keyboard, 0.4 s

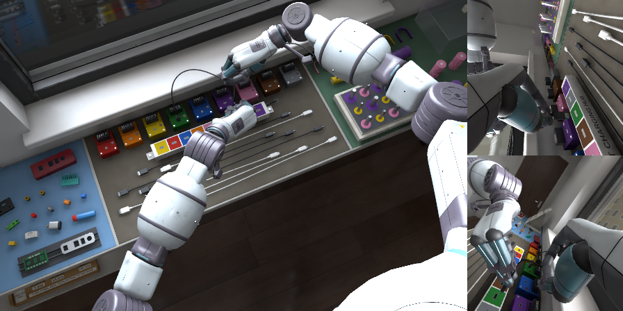R -11 1136 676, -44 88 -19, -82 -48 -33, 0, tips 23 49 134, 28 65 136, 9 56 79. L -3 1199 622, -18 66 73, -92 16 -37, 0, tips 21 -48 154, 25 -67 156, 9 -55 81. Base. Camera 1299, 0 93 37, 100 0 0

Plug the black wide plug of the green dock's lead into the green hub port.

R> f1 q1 L> f2
